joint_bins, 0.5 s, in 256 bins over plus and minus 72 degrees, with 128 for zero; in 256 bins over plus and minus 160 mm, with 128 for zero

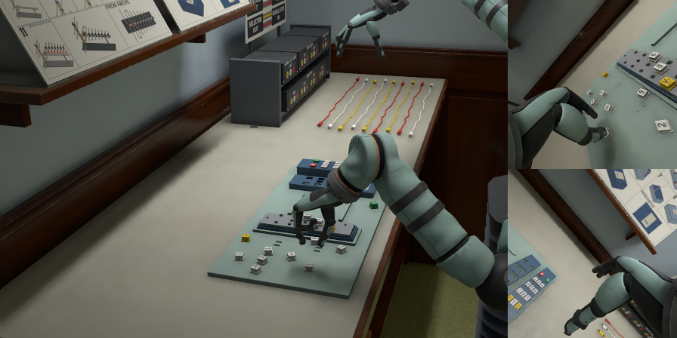R joints 127 71 -81 113 -123 98 -138, 517 -134 1095, 0 0 -100, 100 0 0, 81, tips 13 -10 103, 18 89 104, 3 90 105. L joints 26 43 16 117 78 -116 54, 515 384 865, 3 -1 -100, -100 -4 -3, 10, tips 12 -23 104, 12 -56 106, 5 -37 59. Torso joints 162. Base. Camera 284 1442 1429, 28 -89 -37, -96 -30 -2

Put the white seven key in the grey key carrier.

128 128 128 128 128 128 128 255 128 128 128 128 128 128 128 128 128 122 122 130 123 117 141 114 33 128 128 128 128 128 128 128 128 130 128 128 128 128
